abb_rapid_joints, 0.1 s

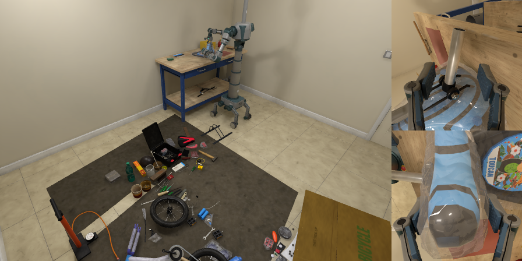R joints 67 1 -69 73 60 -102 -21, 509 62 1080, 2 -2 -100, 100 -8 2, 76. L joints 1 29 -10 105 86 -76 3, 383 129 989, 7 -88 -48, 22 48 -85, 60. Torso joints 547. Base. Camera -1806 2521 1966, 58 -56 -59, -68 -73 2
T_ROB_R: MoveAbsJ [67.3,0.8,-68.9,73.0,59.8,-101.9,-21.0], vmax, fine, tool0;
T_ROB_R: g_MoveTo 75.7;
T_ROB_L: MoveAbsJ [0.7,28.6,-10.2,105.4,86.1,-76.3,3.5], vmax, fine, tool0;
T_ROB_L: g_MoveTo 59.8;
Set_torso [546.6];
Set_base [0.0,0.0,0.0];

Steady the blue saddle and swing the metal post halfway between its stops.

T_ROB_R: MoveAbsJ [67.4,1.0,-69.0,73.9,59.4,-102.0,-20.4], vmax, fine, tool0;
T_ROB_R: g_MoveTo 66.8;
T_ROB_L: MoveAbsJ [-0.9,28.4,-10.3,106.7,85.2,-74.9,-1.6], vmax, fine, tool0;
Set_base [0.0,-0.1,0.0];
